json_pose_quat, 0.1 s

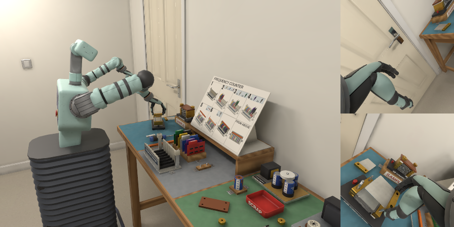R 528 4 103, 3 2 -100, 96 -29 2, 51, tips 13 7 104, 17 70 106, 3 70 106. L 504 527 193, 0 0 -100, -99 16 0, 66, tips 13 0 105, 18 -79 105, 3 -79 105. Base. Camera -32 -1484 658, 38 87 -33, 91 -41 -2
{"right": {"position": [0.528, 0.004, 0.103], "rotation": [0.001, 0.803, 0.596, 0.016], "gripper": 0.051, "thumb": [0.013, 0.007, 0.104], "index": [0.017, 0.070, 0.106], "middle": [0.003, 0.070, 0.106]}, "left": {"position": [0.504, 0.527, 0.193], "rotation": [0.000, -0.647, 0.762, -0.001], "gripper": 0.066, "thumb": [0.013, 0.000, 0.105], "index": [0.018, -0.079, 0.105], "middle": [0.003, -0.079, 0.105]}, "base": [0.000, 0.000, 0.000]}

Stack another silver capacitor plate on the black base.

{"right": {"position": [0.528, 0.004, 0.098], "gripper": 0.036, "thumb": [0.013, 0.027, 0.102], "index": [0.017, 0.057, 0.105], "middle": [0.003, 0.062, 0.104]}}
